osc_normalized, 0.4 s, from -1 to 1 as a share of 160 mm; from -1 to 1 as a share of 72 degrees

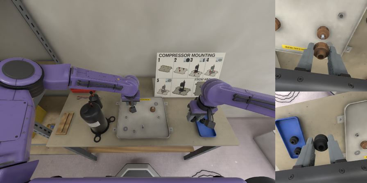R 365 -270 148, 0 -1 -100, 0 100 -1, 31. L 497 35 81, 20 0 -98, 0 100 0, 33. Base. Head 0 52. Camera 125 -1 665, 62 0 -79, 0 -100 0

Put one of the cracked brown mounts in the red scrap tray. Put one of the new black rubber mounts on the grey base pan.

[0.055, 0.595, -0.030, 0.000, 0.000, 0.000, 0.43, 0.451, 0.403, -0.002, 0.000, 0.000, 0.000, 0.42, 0.000, 0.000, 0.000, 0.000, 0.000]
